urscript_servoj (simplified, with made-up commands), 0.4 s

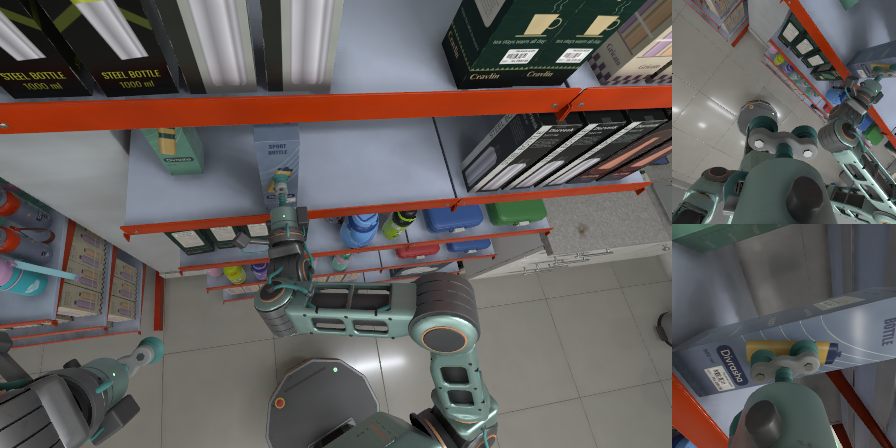R joints 142 -1 51 96 82 37 114, 662 -116 134, 94 -35 1, -1 1 100, 0. L joints 169 11 13 66 -80 -96 -83, 443 181 283, 24 -18 -96, 12 -97 21, 40. Torso joints 845. Camera 364 7 760, 25 -27 -93, -47 -87 13
right: servoj([2.4724, -0.0221, 0.8962, 1.6708, 1.4255, 0.6411, 1.9834])
right: rq_move(255)
left: servoj([2.9557, 0.1969, 0.2297, 1.1442, -1.3940, -1.6669, -1.4534])
left: rq_move(0)
set_torso([0.845])

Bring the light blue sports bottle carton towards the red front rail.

right: servoj([2.4906, -0.0427, 0.8714, 1.6834, 1.4128, 0.6200, 2.0126])
right: rq_move(0)
left: servoj([2.8692, 0.2365, 0.2037, 1.1250, -1.2353, -1.4632, -1.5828])
set_torso([0.846])
